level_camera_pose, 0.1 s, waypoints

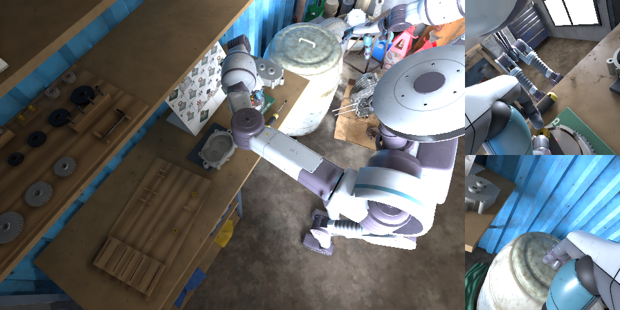R 561 1033 1072, 1 100 0, -68 0 73, 119, tips 21 -14 152, 30 130 154, 6 130 155. L 46 1086 835, 1 100 0, -65 1 76, 5, tips 24 -40 132, 27 -74 136, 9 -56 79. Base. Camera 1185, -5 90 43, 100 5 0
R640758518501600500432500573119t500500500i500500500m500500500 L512771459501600500435501576005t500500500i500500500m500500500 B500500500

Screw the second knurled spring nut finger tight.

L511771459501600499435501576010t500502500i500497500m500501501 B500499500
